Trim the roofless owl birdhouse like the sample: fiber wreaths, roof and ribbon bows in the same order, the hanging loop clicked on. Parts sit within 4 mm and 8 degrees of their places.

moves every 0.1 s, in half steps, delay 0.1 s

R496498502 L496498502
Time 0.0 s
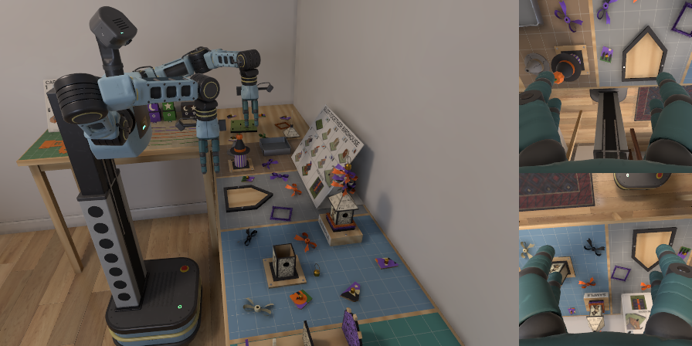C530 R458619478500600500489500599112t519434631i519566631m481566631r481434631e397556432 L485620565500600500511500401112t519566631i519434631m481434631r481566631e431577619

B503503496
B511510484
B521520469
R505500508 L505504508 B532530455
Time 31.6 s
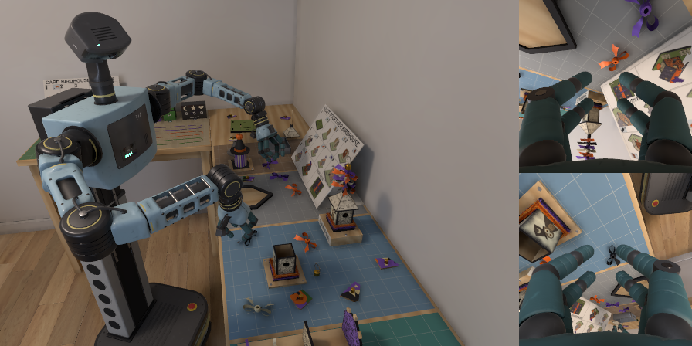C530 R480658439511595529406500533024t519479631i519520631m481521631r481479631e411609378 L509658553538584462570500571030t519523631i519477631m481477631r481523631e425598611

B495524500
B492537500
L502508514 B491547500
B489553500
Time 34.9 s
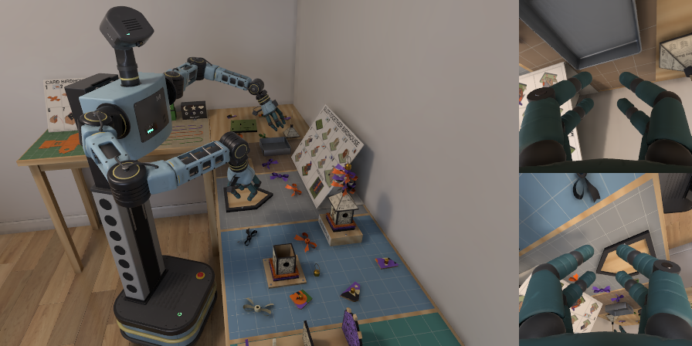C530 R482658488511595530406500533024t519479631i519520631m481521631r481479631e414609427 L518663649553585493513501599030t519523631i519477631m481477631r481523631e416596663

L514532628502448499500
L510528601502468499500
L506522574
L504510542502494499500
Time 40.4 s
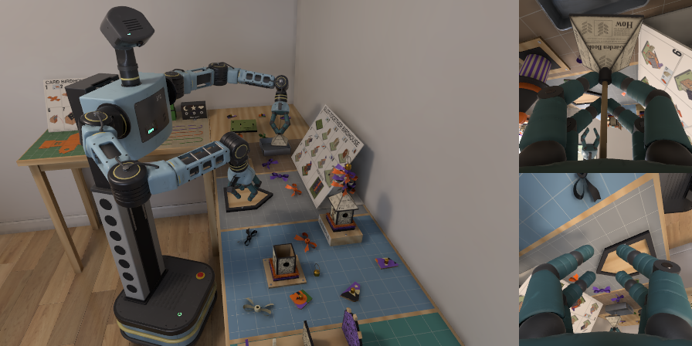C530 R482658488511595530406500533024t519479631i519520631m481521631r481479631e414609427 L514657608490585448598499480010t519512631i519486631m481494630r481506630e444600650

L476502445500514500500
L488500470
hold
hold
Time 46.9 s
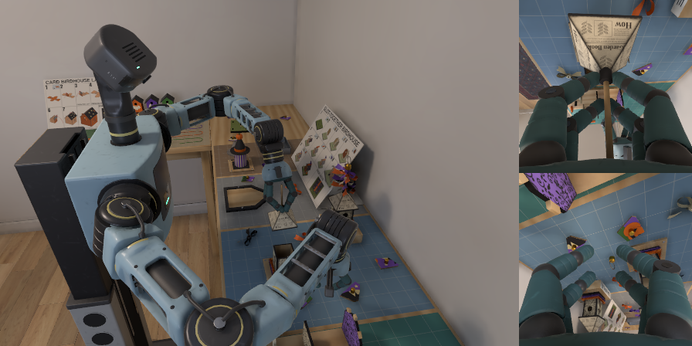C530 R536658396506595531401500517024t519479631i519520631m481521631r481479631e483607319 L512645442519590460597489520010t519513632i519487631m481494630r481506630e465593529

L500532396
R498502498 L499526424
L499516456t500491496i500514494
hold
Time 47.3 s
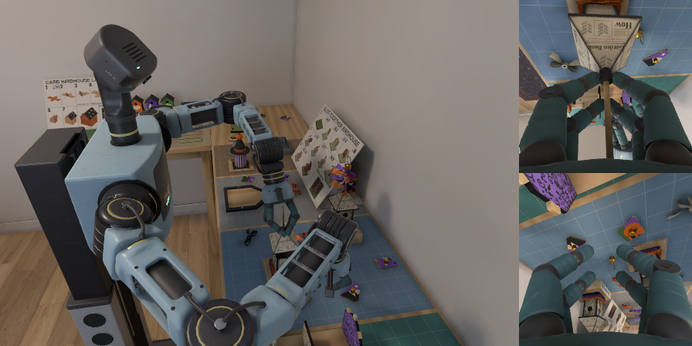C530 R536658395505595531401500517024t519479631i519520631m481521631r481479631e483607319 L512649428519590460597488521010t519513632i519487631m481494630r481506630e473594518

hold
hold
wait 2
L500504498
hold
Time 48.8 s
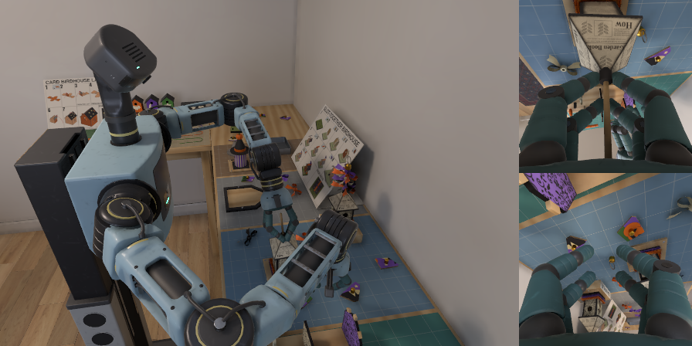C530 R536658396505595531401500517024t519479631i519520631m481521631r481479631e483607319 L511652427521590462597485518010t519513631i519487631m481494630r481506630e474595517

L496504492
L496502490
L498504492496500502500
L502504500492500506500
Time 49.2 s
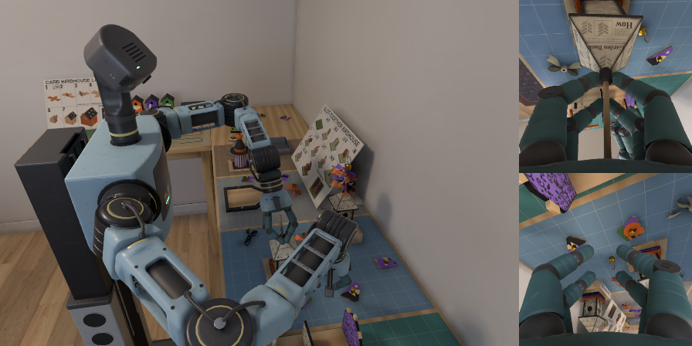C530 R536658396506595531401500517024t519479631i519520631m481521631r481479631e483607319 L511653426521590462597485518010t519513631i519487631m481494630r481506630e474596517

L506506506486500508500
L506506510486500510500
L506508510486500510500
L506510510486500510500
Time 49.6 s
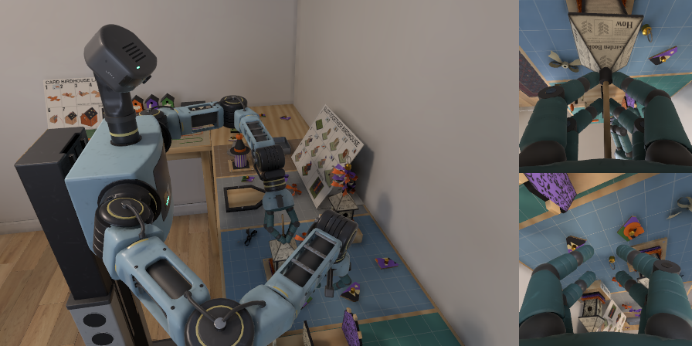C530 R536658396506595531401500517024t519479631i519520631m481521631r481479631e483607319 L512653428516588455598492518010t519513631i519487631m481494630r481506630e472599520

L506510508488498508500
L504508504
L502504502496500502500
hold
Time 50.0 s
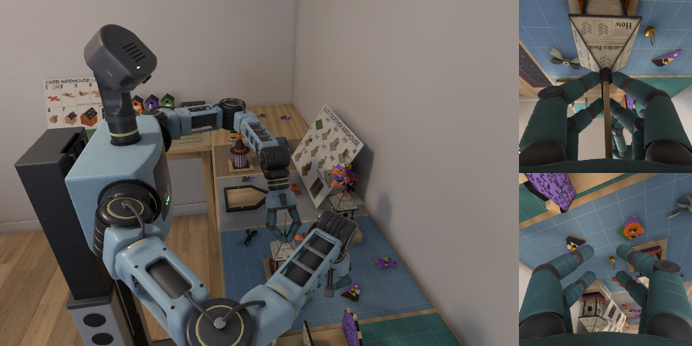C530 R536658396506595531401500517024t519479631i519520631m481521631r481479631e483607319 L513654429513586450598496519010t519513631i519487631m481494630r481506630e471601522

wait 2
Lt500493498i500511496m500509496r500491496
Lt500497499i500504498m500503498r500497498
L498502496t500501500i500499500m500499500r500501500
Lt500503500i500497500m500497500r500503500
Lt500505500i500496500m500495500r500505500
Lt500512499i500488499m500486500r500514500
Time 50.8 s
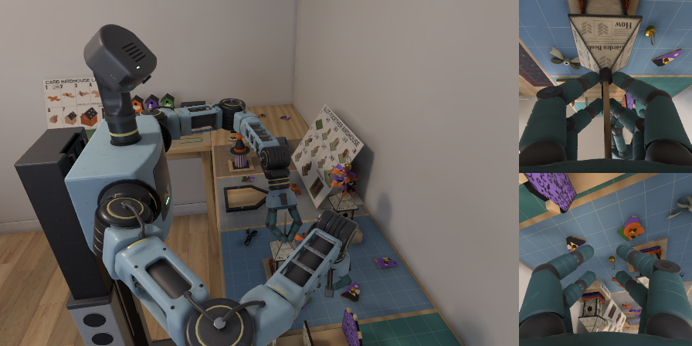C530 R536658396505595531401500517024t519479631i519520631m481521631r481479631e483607319 L513654429513585450598497519015t519516632i519485631m481492630r481508630e470601522

Lt500507500i500492500m500486501r500514501
L498500498i500495500
hold
hold
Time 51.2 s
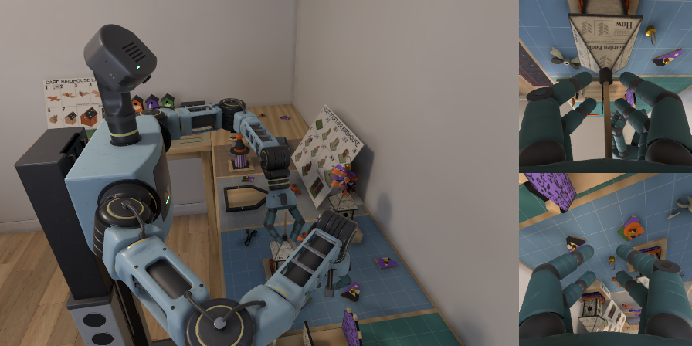C530 R536658396505595531401500517024t519479631i519520631m481521631r481479631e483607319 L513654429513585450598497519031t519524631i519477631m481479631r481521631e470601522

hold
Lm500499500
L498498496
L498484496
L498464496e494474510
L498442498e492468514
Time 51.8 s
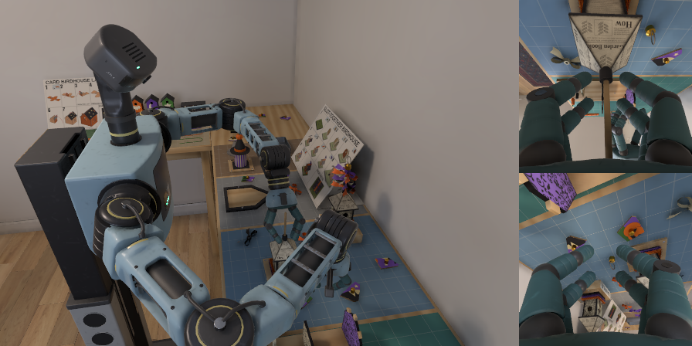C530 R536658396505595531401500517024t519479631i519520631m481521631r481479631e483607319 L513653429513585450598497519031t519523631i519477631m481477631r481522631e470600522

L498426498
L498416496
L498414500t500494500i500504500m500505500r500495500
L502420520i500505500r500494500
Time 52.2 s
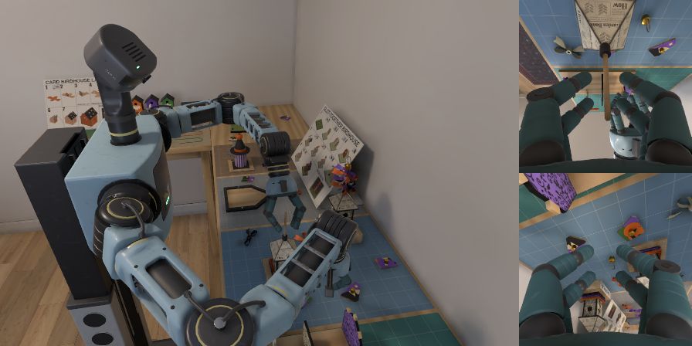C530 R536658396505595531401500517024t519479631i519520631m481521631r481479631e483607319 L513640429513585450598497519030t519523631i519477631m481477631r481522631e470593522

L505434548502496500500t500494500m500505500
L512458588504486502500t500494500i500505500m500505500r500494500
L516480622508472504500t500494500i500505500m500505500r500494500
L521500644514452508500t500494500i500505500m500505500r500494500
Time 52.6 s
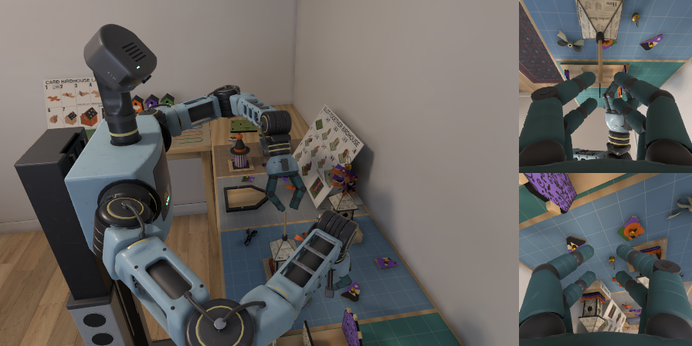C530 R536658395505595531401500517024t519479631i519520631m481521631r481479631e483607319 L515629439515586451597497524016t519515632i519483631m481483631r481515631e464590529

L525512652520434510500t500494500i500505500m500505500r500494500
L527522653524422514500t500494500i500505500m500505500r500494500e437482549
L529528653524416518500t500494500i500505500m500505500r500494500
L529534655522414522500i500505500m500505500r500495500
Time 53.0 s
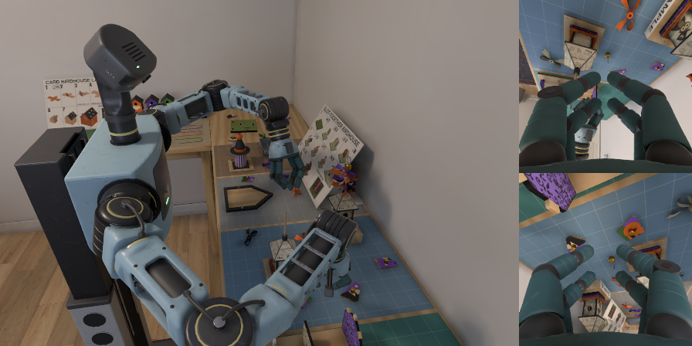C530 R536658396506595531401500517024t519479631i519520631m481521631r481479631e483607319 L519631465524592468582498557003t519508632i519488631m481489631r481509631e454588538

L529538655518412524500i500505500m500505500
L527546657517412526500i500505500m500505500
L527552657513412526500t500497499i500502499m500503499r500496499
L525562658511412528500t500496498i500504498m500505497r500494497
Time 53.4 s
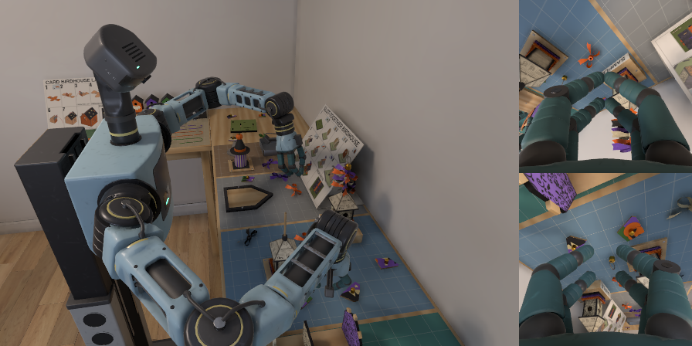C530 R536658396506595531401500517024t519479631i519520631m481521631r481479631e483607319 L524638492522597489544500590000t519506632i519492632m481493632r481506632e450589541

L523570658507414528500m500504498
L521578654505418528500m500505498
L517586648500424524500t500496498i500506497m500506497r500494497e518522492
L515590636500438518500
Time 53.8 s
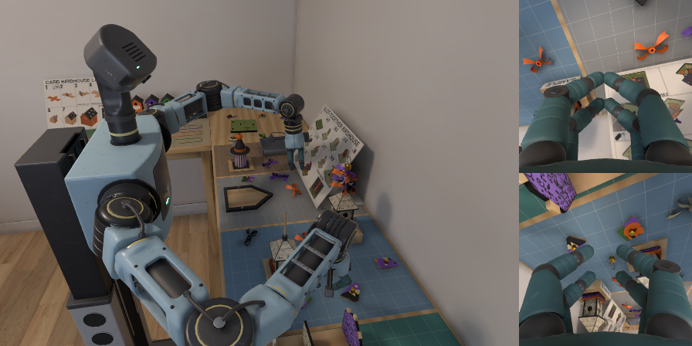C530 R536658396506595531401500517024t519479631i519520631m481521631r481479631e483607319 L528649519508600499497502600000t519504631i519492631m481493631r481505631e452593540

L512588620500456512500i500505498
L508576592502476506500t500497499
L505558564m500505498
L501536536
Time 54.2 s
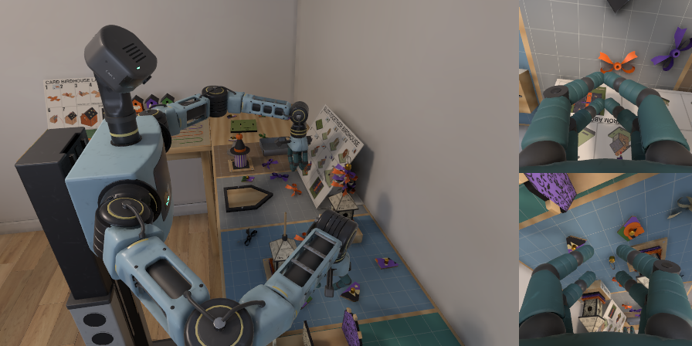C530 R536658396506595531401500517024t519479631i519520631m481521631r481479631e483607319 L530663538500600498473502596000t519504631i519492631m481493631r481505631e455597538

L498518516t500497498r500495498
hold
Li500504498
Lt500498499
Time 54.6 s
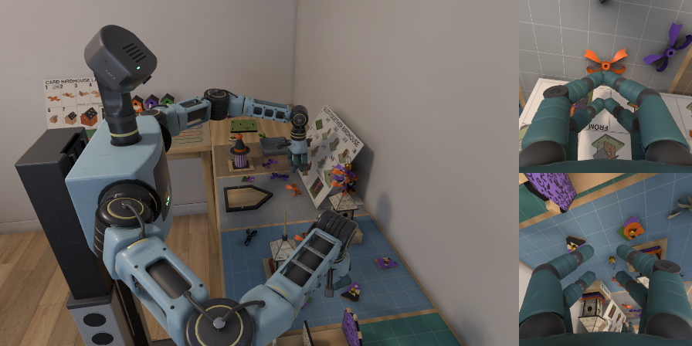C530 R536658396506595531401500517024t519479631i519520631m481521631r481479631e483607319 L531666542500600499472501596000t519504631i519492631m481493631r481505631e455598538

Lm500504498
hold
Lr500496498
L496500496
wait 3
L498514496500498500500
L498530496
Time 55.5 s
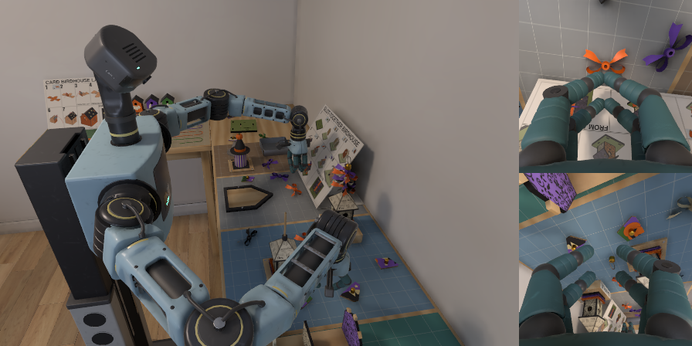C530 R536658396506595531401500517024t519479631i519520631m481521631r481479631e483607319 L531667542500600500472501596000t519505631i519492631m481492631r481505631e455598538

L496554496500496500500m500504498
L496572496502496500500t500498499
L496580496502496500500i500503498r500496498
L496578496
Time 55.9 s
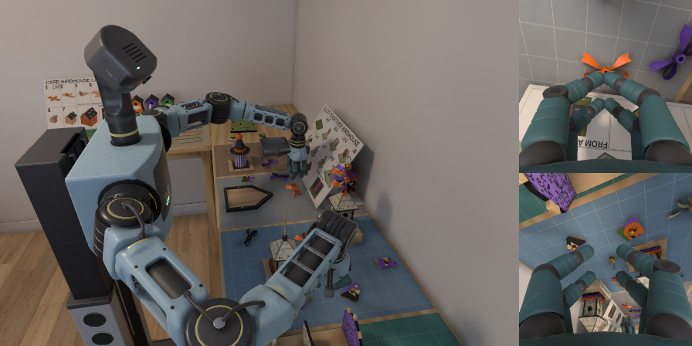C530 R536658396506595531401500517024t519479631i519520631m481521631r481479631e483607319 L531677542500600500470500595000t519505631i519492630m481492631r481505631e457602537

L496564498
L496548498
L496534498
L496526496
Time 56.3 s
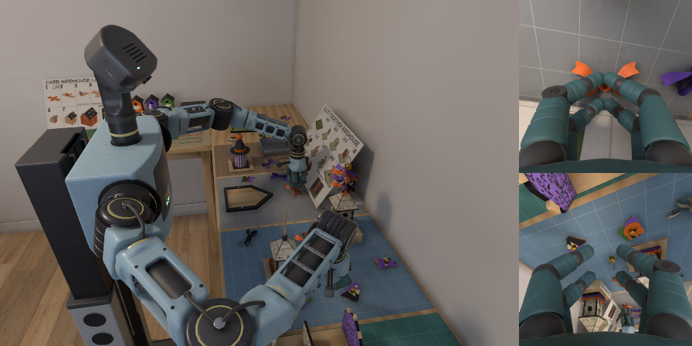C530 R536658396506595531401500517024t519479631i519520631m481521631r481479631e483607319 L530687542500600500469500595000t519505631i519491630m481492631r481505631e458607535

L490516494m500503498r500497498
L484508492
L476502490
L472500489
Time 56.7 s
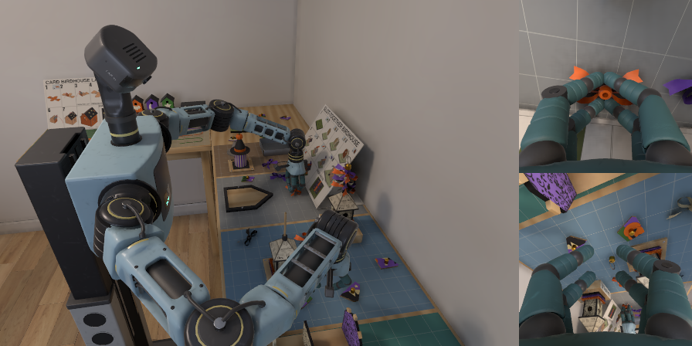C530 R536658396505595531401500517024t519479631i519520631m481521631r481479631e483607319 L528689541500600500469500595000t519505631i519491630m481492630r481505630e457607536

L472498489
L474498489
L482494492
L490490496
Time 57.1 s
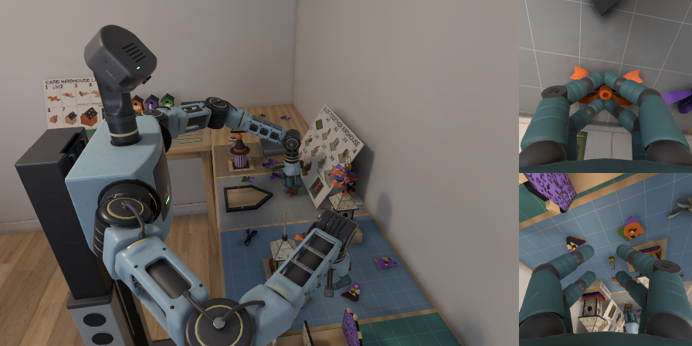C530 R536658396505595531401500517024t519479631i519520631m481521631r481479631e483607319 L524689540500600500469500595000t519505631i519491630m481492630r481505630e453606539

L496476496
L498462496
L498452496
L496452496
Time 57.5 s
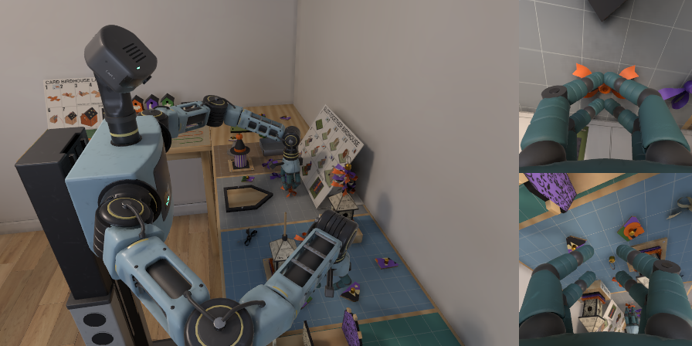C530 R536658396505595531401500517024t519479631i519520631m481521631r481479631e483607319 L524683540500600500469500595000t519505631i519491630m481492630r481505630e451604540

L498466498
L498482498
hold
hold
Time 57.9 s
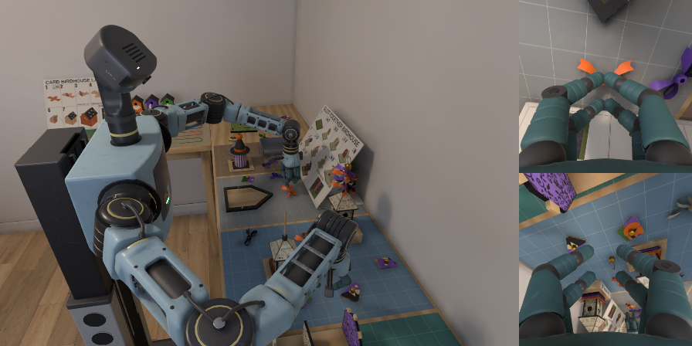C530 R536658396505595531401500517024t519479631i519520631m481521631r481479631e483607319 L524679540500600500469500595000t519505631i519491630m481492630r481505630e451602541

hold
L500496498500514498500t500500499i500502499m500502499r500499499
L502490500502532494500t500507500i500495500m500495500r500507500
L504488498502560488500t500515501i500488501m500487501r500515501
L502488496502582484500t500516501i500487501m500486501r500516501
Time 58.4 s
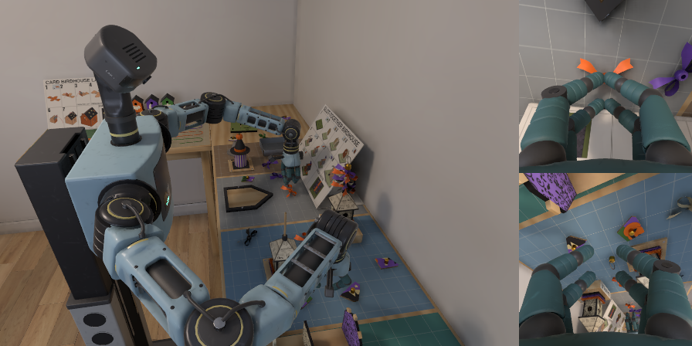C530 R536658396505595531401500517024t519479631i519520631m481521631r481479631e483607319 L525678540502600500480500598003t519508630i519490630m481490630r481508630e449602542

L502490496500602480500e470496517
L498492496496612478500t500504500m500495500r500505500e464498519
L496496498492618478500i500499500e470502515
L494498500488618478500
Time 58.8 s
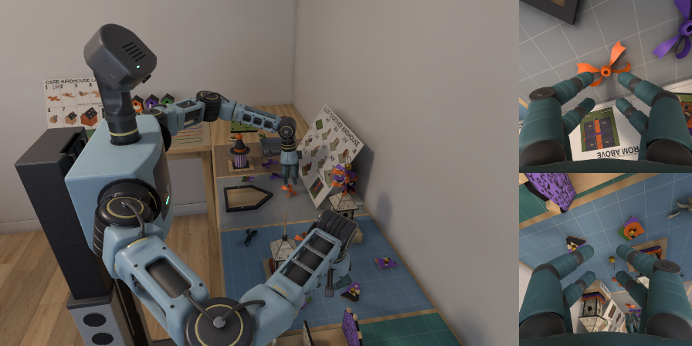C530 R536658396505595531401500517024t519479631i519520631m481521631r481479631e483607319 L525676540512599495538500593027t519522631i519478631m481478631r481522631e444602545

L494500502486614482500m500501500
L494504506486606484500
L496506506486584488500t500499500i500501500r500499500
L498508506490562492500m500501500
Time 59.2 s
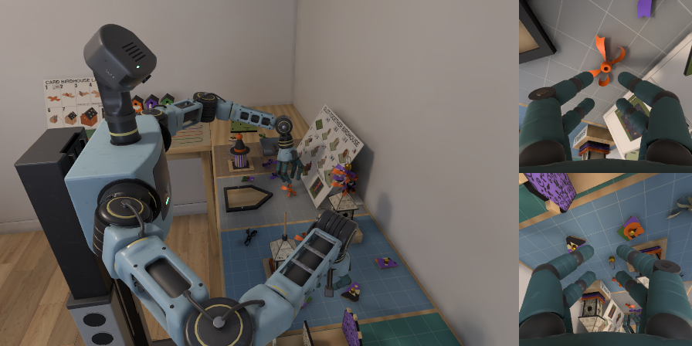C530 R536658396506595531401500517024t519479631i519520631m481521631r481479631e483607319 L525676540513597477586500550027t519522631i519479631m481479631r481522631e444604544

L498506502494536496500
hold
hold
hold
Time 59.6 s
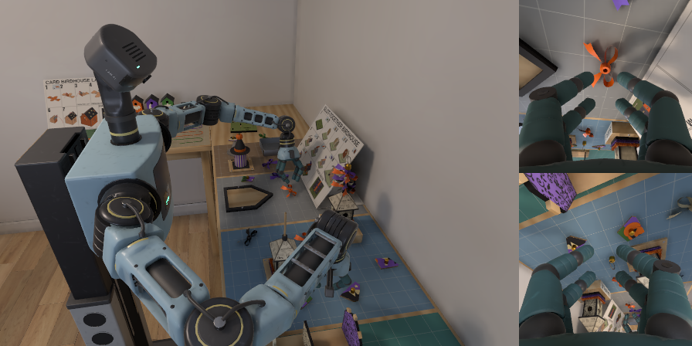C530 R536658396506595531401500517024t519479631i519520631m481521631r481479631e483607319 L525677541510595471595500531025t519521631i519479631m481479631r481521631e446605543

hold
L500510486
L504520476500502502500
L505538468500504502500
L507548470t500494500i500505500m500505500r500495500
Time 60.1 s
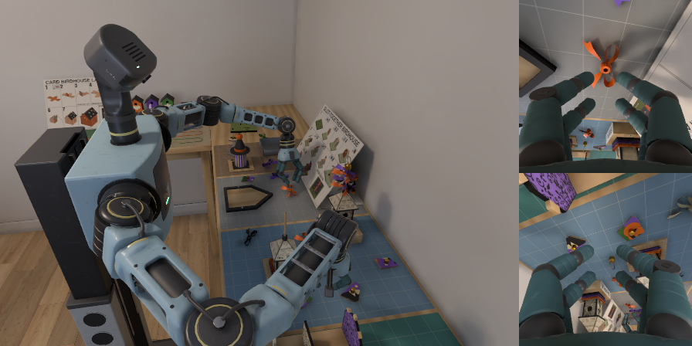C530 R536658396506595531401500517024t519479631i519520631m481521631r481479631e483607319 L525679539509595471595500530025t519521631i519479631m481479631r481521631e448606542

L504548478500504500500
L500538490t500494500i500505500r500495500
L498522496t500494500i500505500m500505500r500495500
Lt500494500i500505500m500505500r500495500
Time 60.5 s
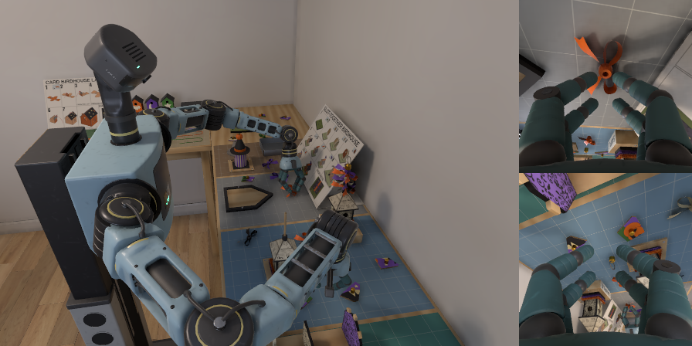C530 R536658396506595531401500517024t519479631i519520631m481521631r481479631e483607319 L526687536508595470596501528014t519515631i519484631m481484631r481516631e450609540

L498504496t500499499i500499500r500495500
Li500500499m500505500r500495500
Lm500505500r500495500
Lm500505500r500495500
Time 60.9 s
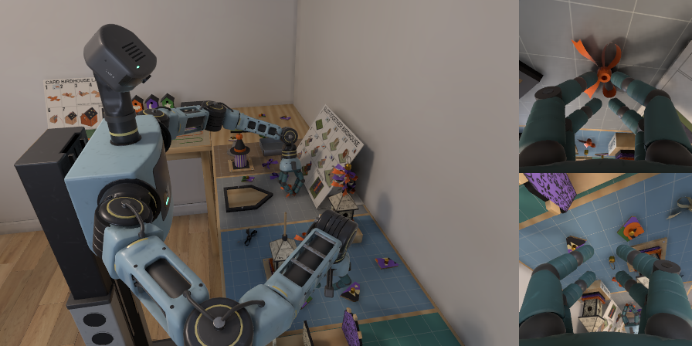C530 R536658396506595531401500517024t519479631i519520631m481521631r481479631e483607319 L526688536508595471596500528014t519514631i519483631m481489631r481510631e450610540

Lm500505500r500495500
Lm500501500r500499500
Lt500497499i500506498m500504498r500495497
Lt500496499m500505497
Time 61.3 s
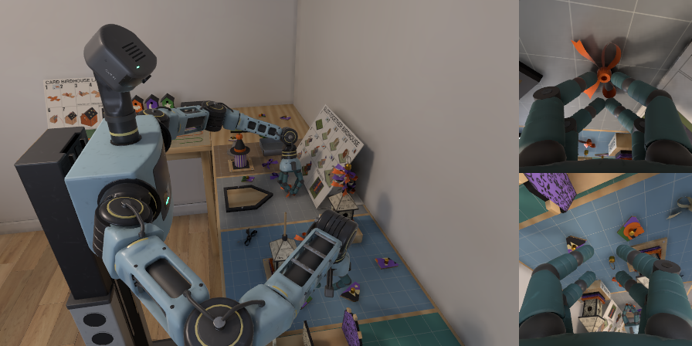C530 R536658396506595531401500517024t519479631i519520631m481521631r481479631e483607319 L526688536508595471596500528014t519513631i519484631m481493631r481507631e450610540

L496490494
L496470492r500495498
L496442480i500506499
L493412464m500505498
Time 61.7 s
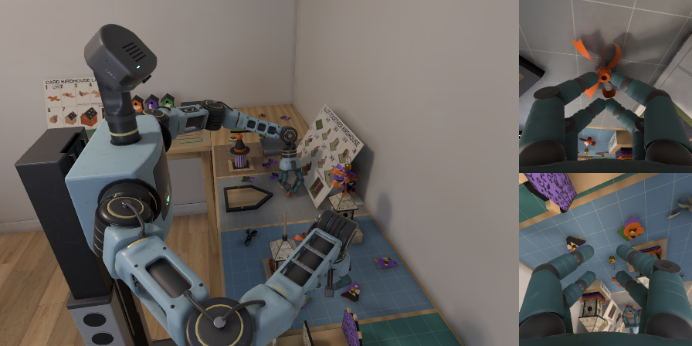C530 R536658396505595531401500517024t519479631i519520631m481521631r481479631e483607319 L526683535509595471596500528012t519513631i519484631m481493630r481506630e449608541

L491390442500498500500t500496499i500506498r500494498
L489376428t500495498i500507497m500507497r500493497
L488372414i500508497m500508497r500492497
L488374406500498500500t500494498i500509497m500509496r500491496e490456508
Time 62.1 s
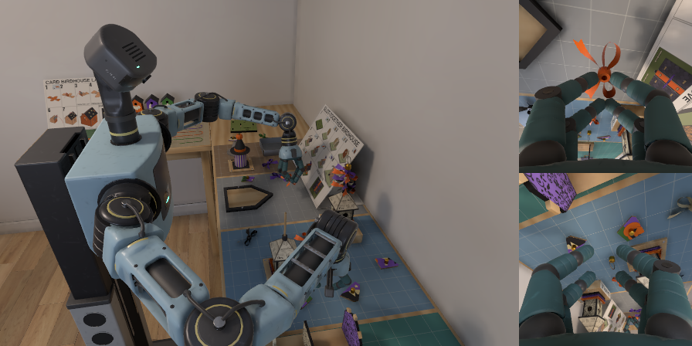C530 R536658396505595531401500517024t519479631i519520631m481521631r481479631e483607319 L525664525509595471596499530011t519512630i519485631m481494630r481506630e444601545

L486378398t500493497i500511496m500510495r500490495e496458502
L486384392498496502500i500512495m500511494r500489494e502460498
L484392386e514462492
L486398378498496502500m500511495
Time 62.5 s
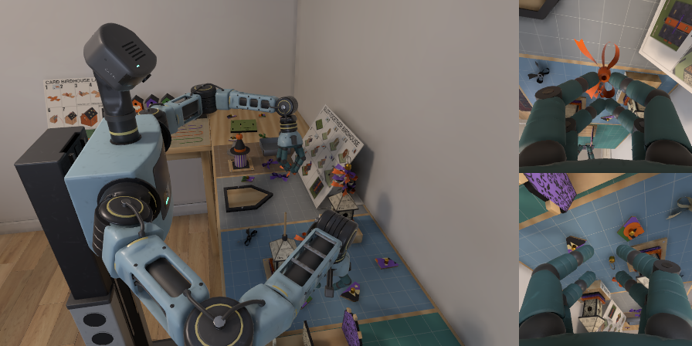C530 R536658396505595531401500517024t519479631i519520631m481521631r481479631e483607319 L523644508510595471595499532009t519511630i519486630m481494630r481505630e445593544

L483406370i500511496r500489495
L483416364498498500500
L483428360498498500500
L483440354498498500500
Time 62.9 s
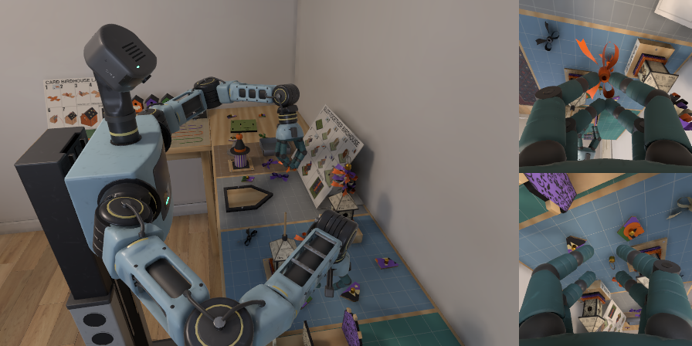C530 R536658396505595531401500517024t519479631i519520631m481521631r481479631e483607319 L521629486511595471594499533009t519511630i519486630m481494630r481505630e451587540

L481454350498496500500
L481466346
L481484344
L481498342498498500500e557478433
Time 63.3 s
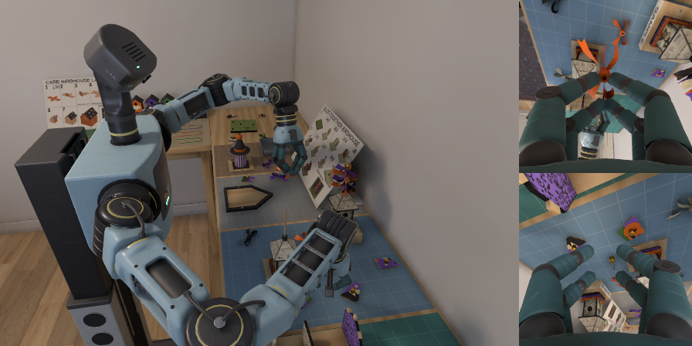C530 R536658396505595531401500517024t519479631i519520631m481521631r481479631e483607319 L518622460511595471594500535008t519511630i519487630m481494630r481505630e462583530

L481512348e553480429
L483524358
L486528380
L488526406
